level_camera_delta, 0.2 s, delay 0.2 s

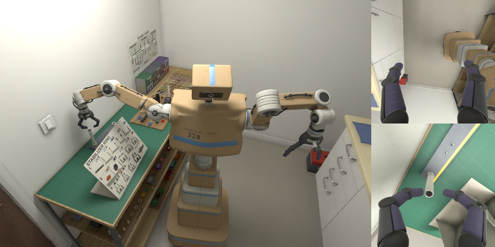R -635 996 1119, 1 100 0, 97 -1 23, 36, tips 0 -27 130, 0 26 131. L 553 780 688, 0 100 0, -99 0 13, 126, tips 0 75 146, 0 -74 147. Base. Camera 1164, 1 65 76, 100 -1 0

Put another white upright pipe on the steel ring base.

R506481517499502501499t500500500i500500500 L500500500500500500500 B500500500
